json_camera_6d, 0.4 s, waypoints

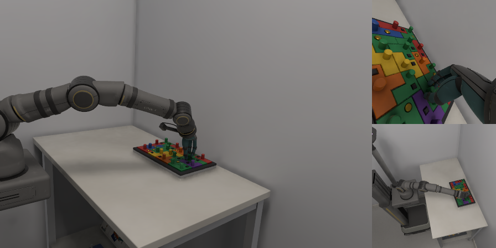R 9 122 1120, -8 96 26, 46 -20 86, 17, tips 13 24 105, 21 53 105, 5 53 105. Base. Camera 435, 7 -97 -25
{"arm": {"position": [0.009, 0.122, 1.120], "rotation": [-0.883, -0.193, 0.428, 0.462, -0.198, 0.864], "gripper": 0.017, "thumb": [0.013, 0.024, 0.105], "index": [0.021, 0.053, 0.105], "middle": [0.005, 0.053, 0.105]}, "base": [0.000, 0.000, 0.000]}

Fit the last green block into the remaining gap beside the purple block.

{"arm": {"position": [-0.006, 0.068, 1.101], "rotation": [-0.883, -0.189, 0.429, 0.462, -0.205, 0.863], "gripper": 0.053, "thumb": [0.013, 0.006, 0.105], "index": [0.020, 0.073, 0.105], "middle": [0.005, 0.073, 0.105]}, "base": [0.000, 0.000, 0.000]}
